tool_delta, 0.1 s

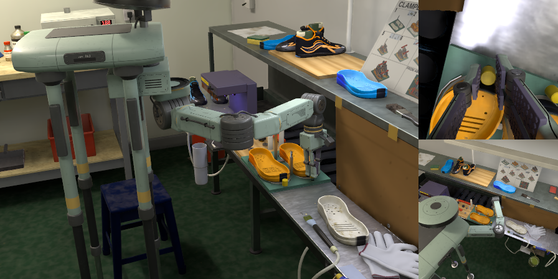R 333 803 1602, 4 100 -5, -81 0 -59, 19. Base. Camera 859, -2 38 92, 100 5 0

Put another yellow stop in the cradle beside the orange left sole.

R500500504500500500494
